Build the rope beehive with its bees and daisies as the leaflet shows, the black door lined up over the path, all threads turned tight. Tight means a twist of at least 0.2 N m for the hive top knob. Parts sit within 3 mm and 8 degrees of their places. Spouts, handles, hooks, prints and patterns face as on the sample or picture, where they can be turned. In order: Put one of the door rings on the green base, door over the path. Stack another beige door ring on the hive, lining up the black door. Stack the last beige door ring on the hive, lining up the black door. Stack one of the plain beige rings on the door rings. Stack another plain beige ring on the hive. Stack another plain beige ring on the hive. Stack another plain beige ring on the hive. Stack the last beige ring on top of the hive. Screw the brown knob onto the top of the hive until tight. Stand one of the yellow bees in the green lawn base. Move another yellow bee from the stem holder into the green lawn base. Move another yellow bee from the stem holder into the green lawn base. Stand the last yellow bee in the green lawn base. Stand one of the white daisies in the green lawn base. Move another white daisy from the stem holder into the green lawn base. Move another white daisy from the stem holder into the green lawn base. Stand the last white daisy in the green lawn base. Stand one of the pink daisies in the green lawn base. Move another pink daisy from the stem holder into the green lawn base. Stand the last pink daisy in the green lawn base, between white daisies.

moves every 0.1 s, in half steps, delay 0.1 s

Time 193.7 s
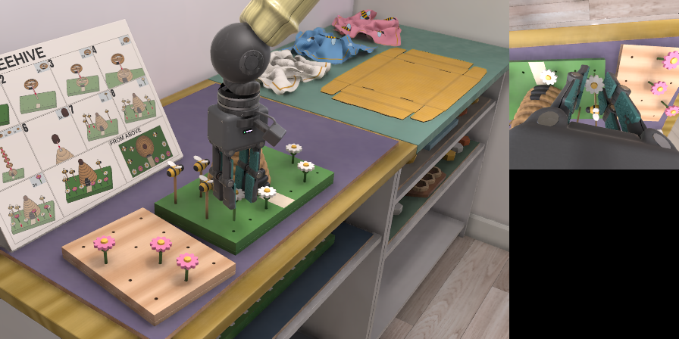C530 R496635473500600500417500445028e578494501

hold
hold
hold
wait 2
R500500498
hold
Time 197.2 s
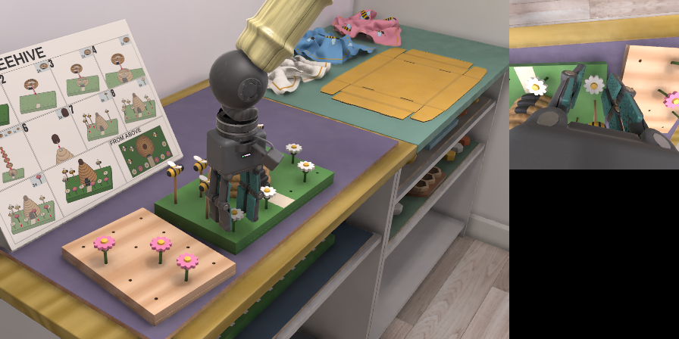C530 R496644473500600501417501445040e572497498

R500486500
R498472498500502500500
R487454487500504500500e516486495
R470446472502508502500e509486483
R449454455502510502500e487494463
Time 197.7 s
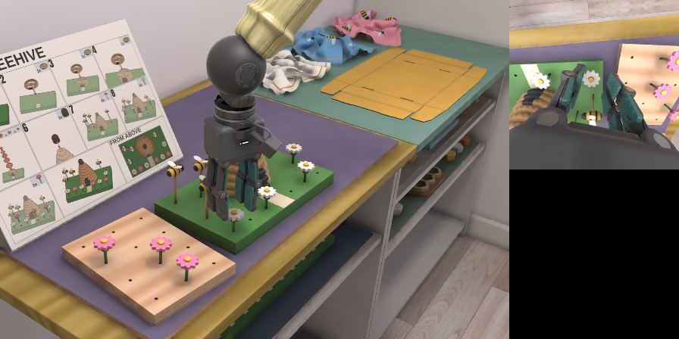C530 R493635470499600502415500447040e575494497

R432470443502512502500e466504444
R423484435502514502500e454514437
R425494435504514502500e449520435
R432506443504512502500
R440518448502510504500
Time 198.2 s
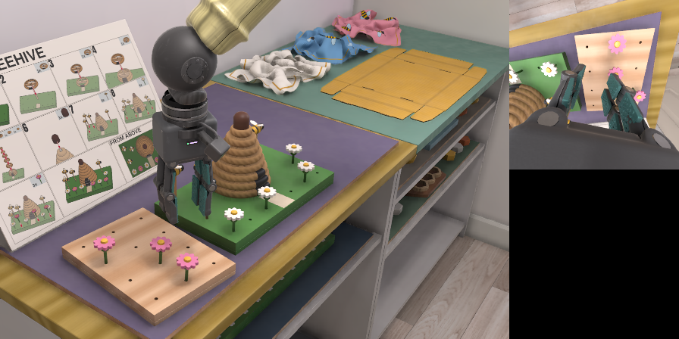C530 R474631454499600505409501458040e563498481

R464526468500506504500
R487526489500504502500
R500516500
hold
hold
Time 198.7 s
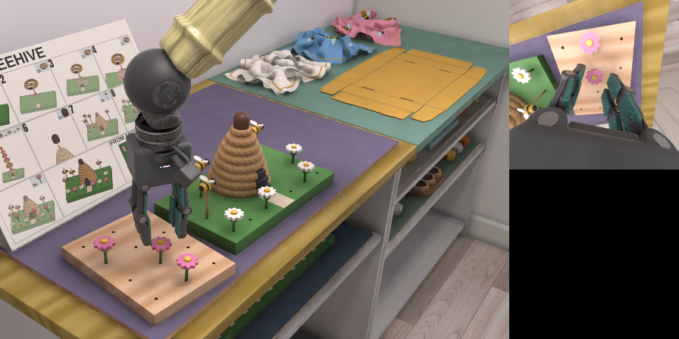C530 R469636450498600506408500461040e558502475

hold
hold
hold
R500508500
R500516500
R500526500502500500500
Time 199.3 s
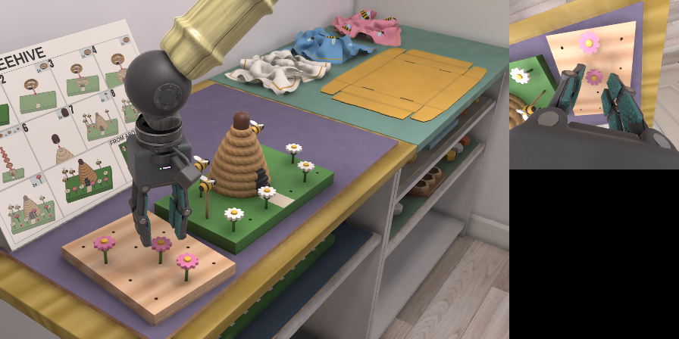C530 R469638450498600506408500461040e557503475

R500530500
R500528500
R500520500
R500510500
hold
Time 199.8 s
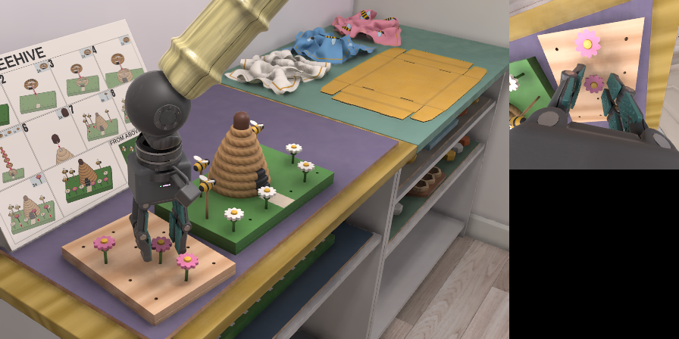C530 R469644450498600507408500461040e554505473

hold
R500498500500500502477
Re501500508
hold
hold
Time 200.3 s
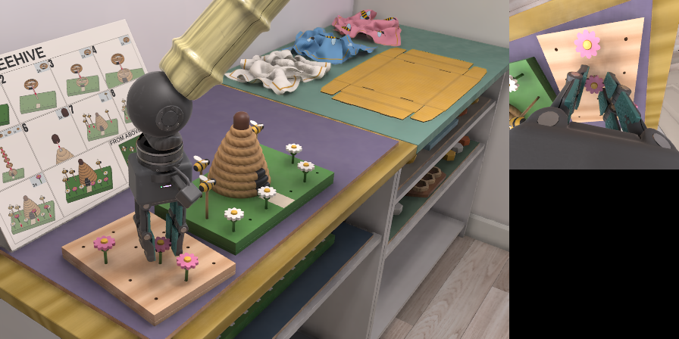C530 R469644450497600507408500461028e555505474

hold
hold
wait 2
R500486500
R502466502
R509436507500510500500
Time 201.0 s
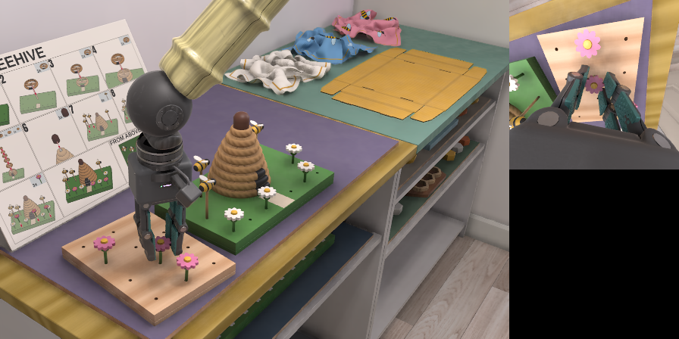C530 R469642450497600506408500461028e556503474

R517418519500520498500
R533414538498526498500e560450520
R550428557498528498500e568450533
R565446572498530498500e571454537
R570462579498530498500e571460535
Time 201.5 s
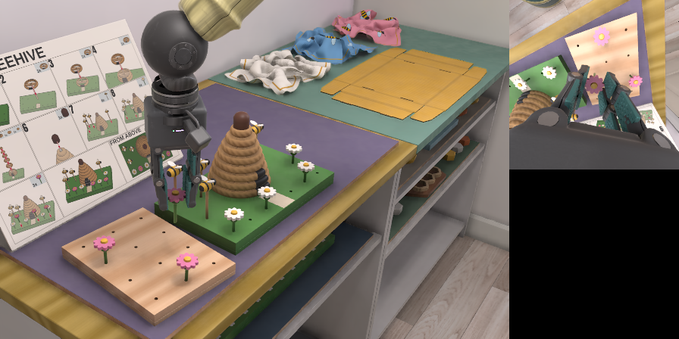C530 R478622460498600505402499481028e573490480

R572476581500530498500e564466534
R574486583500528496500
R576490585498526496500
R576494585498526498500
R574494583500524498500e562478534
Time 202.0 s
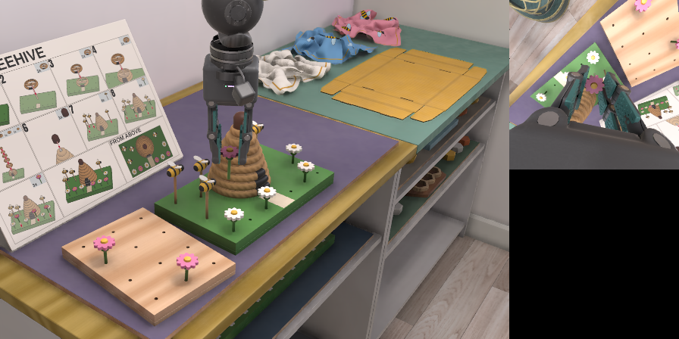C530 R498617482501600503400501507028e591482489

R574494583500524498500e562482534
R574494585500526498500e562484532
R574496585500528498500e562486530
R574502583500528498500e556488526
R574510583500530500500e550492525
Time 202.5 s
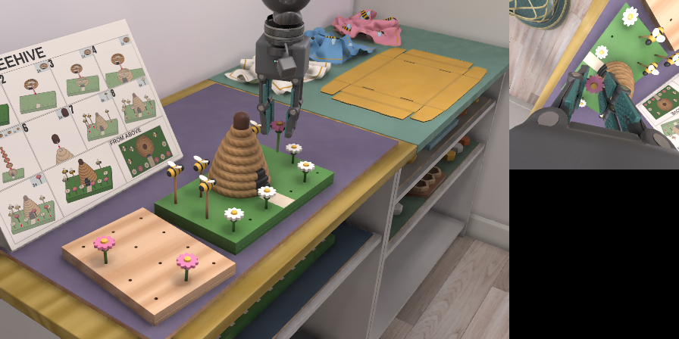C530 R521616507502600501406502534028e609478499

R572526581500530500500
R567542575500530498500
R550564559500528498500
R533576538500526500500e468522524
R515566519500518500500e463522519
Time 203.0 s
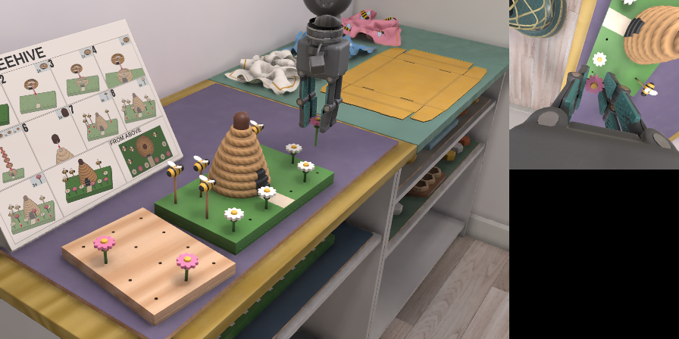C530 R536629524502600499419502558028e611480506

R506544506500510500500
R502520500
hold
hold
hold
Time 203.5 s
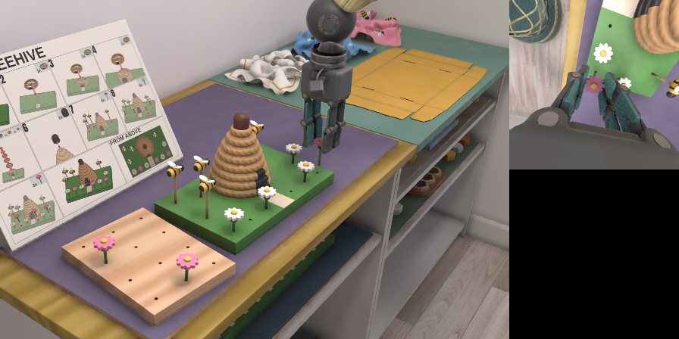C530 R537635525502600499421502562028e607482507

R498508500502500500500
R498516500504500500500
R498518500
R498516500
R500516500
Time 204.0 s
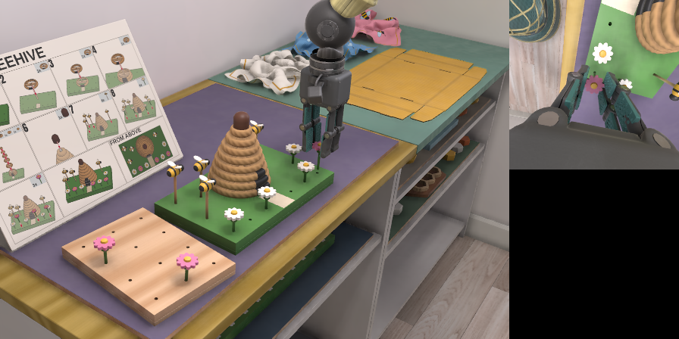C530 R537639525502600500421502562028e603483506

R500516498
R500510498
hold
hold
R500508500
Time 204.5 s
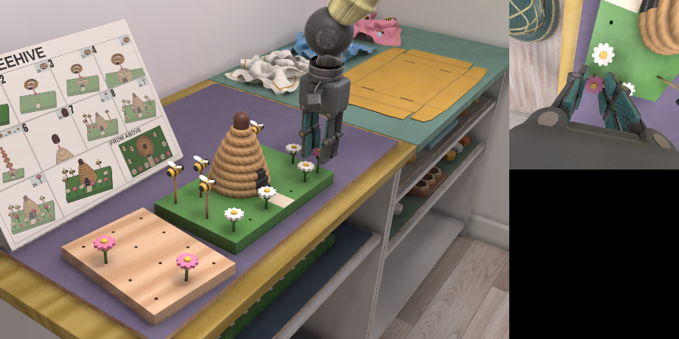C530 R537641525502600500421501562028e601484506

R500518500
R500522498
R500522498
R500514500
hold
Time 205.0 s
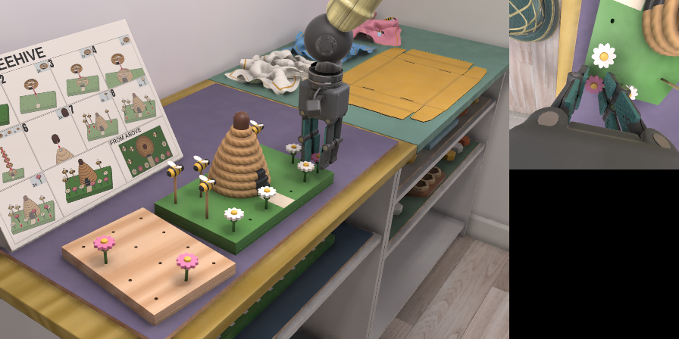C530 R537644525502600501421501562028e598485506

R500512500
hold
R500510500500500500511
R500506500
R500502500e502500504
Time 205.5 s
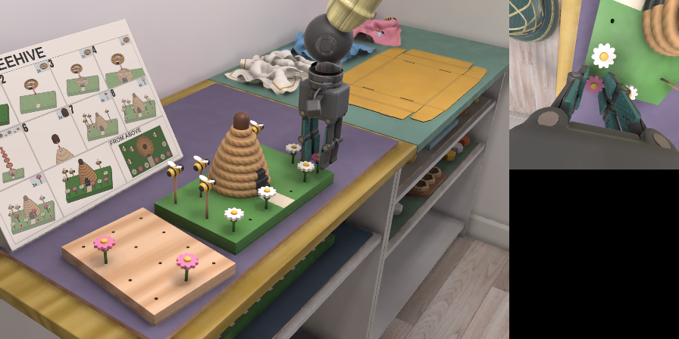C530 R537644525502600501421501562034e598486506

R500494498e506498504
Re504498502
hold
hold
R500498500
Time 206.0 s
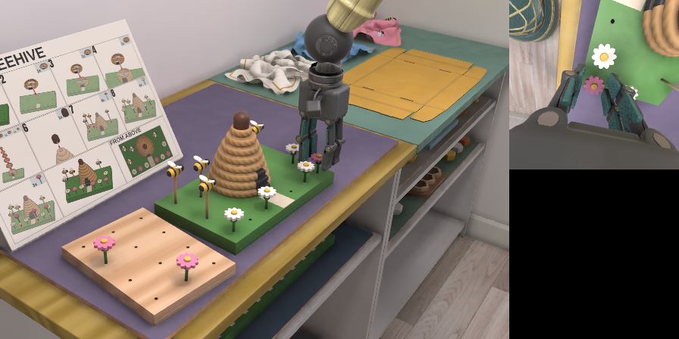C530 R537644525502600500421501562039e598486507

hold
hold
hold
R500486500
R498470494
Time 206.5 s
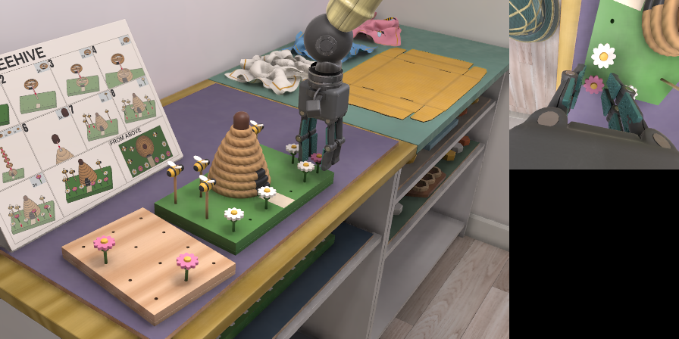C530 R537642525502600500421501562039e599485506

R484456473502498500500
R468454450502496500500e508480465
R453464427500494500500
R446478416500494500503
R442486410500494500500
